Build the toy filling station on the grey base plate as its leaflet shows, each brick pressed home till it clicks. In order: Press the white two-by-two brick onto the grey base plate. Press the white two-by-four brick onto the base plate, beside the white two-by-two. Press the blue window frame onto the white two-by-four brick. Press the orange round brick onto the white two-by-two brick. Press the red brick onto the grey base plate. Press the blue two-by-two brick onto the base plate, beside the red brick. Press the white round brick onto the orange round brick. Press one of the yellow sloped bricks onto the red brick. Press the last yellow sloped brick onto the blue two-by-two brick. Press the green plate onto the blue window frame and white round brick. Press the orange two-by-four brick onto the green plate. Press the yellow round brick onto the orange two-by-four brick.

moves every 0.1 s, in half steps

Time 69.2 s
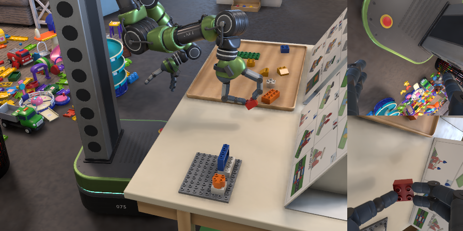C534 R545661501548582470587451503021t500481629i512519631m488519631e465630567 L468747689450586497420452464126t500575645i512426647m488426647e462636695

R416516377474426570500
R414516376481422568500
R412518377486420564500
R409520377491416560500
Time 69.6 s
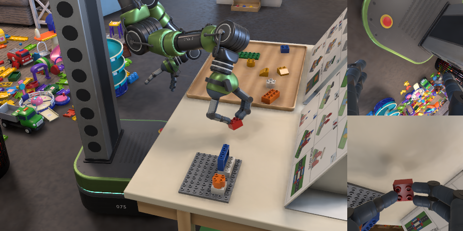C534 R531665482527594478588486546021t500481629i512519631m488519631e468628559 L468747689449586497420452463126t500575645i512426647m488426647e462636695

R408522379496414556500
R403522388504412552500
R397524400513412547500
R403522420517420537500
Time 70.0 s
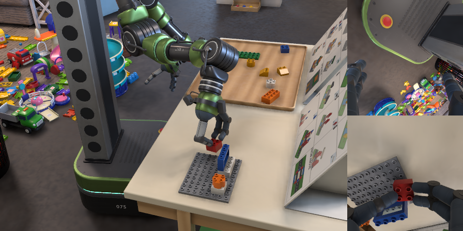C534 R515669464507599491556503583021t500481629i512519631m488519631e467625551 L468747689449586497420452463126t500575645i512426647m488426647e462636695

R417518440516436526500
R443512463508456516500
R469510482504476508500
R486508495
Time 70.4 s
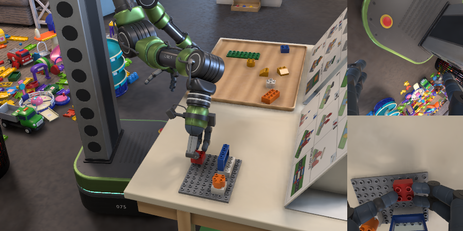C534 R505672458499600498534502594021t500481629i512519631m488519631e464625547 L468747689450586497420452463126t500575645i512426647m488426647e462636695

hold
R499502502
hold
hold
hold
